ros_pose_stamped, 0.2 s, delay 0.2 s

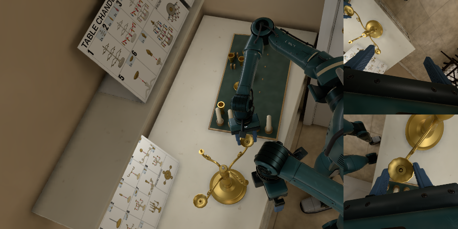R 375 -201 209, 3 25 -97, 100 -10 0, 53. L 398 122 582, 0 0 -100, 0 100 0, 110. Base. Camera 525 443 1626, 7 -52 -85, -95 22 -21
right_pose: {position: {x: 0.3746, y: -0.2010, z: 0.2092}, orientation: {x: -0.734, y: -0.666, z: -0.096, w: 0.086}}
right_gripper: {position: 0.0525}
left_pose: {position: {x: 0.3984, y: 0.1221, z: 0.5816}, orientation: {x: -0.001, y: 1.000, z: 0.000, w: 0.000}}
left_gripper: {position: 0.1100}
base: {forward: 0.0000, left: 0.0000, turn_left: 0.000}

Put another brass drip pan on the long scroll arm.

right_pose: {position: {x: 0.3744, y: -0.2010, z: 0.1996}, orientation: {x: -0.734, y: -0.666, z: -0.097, w: 0.086}}
right_gripper: {position: 0.0427}
base: {forward: -0.0001, left: 0.0000, turn_left: 0.000}
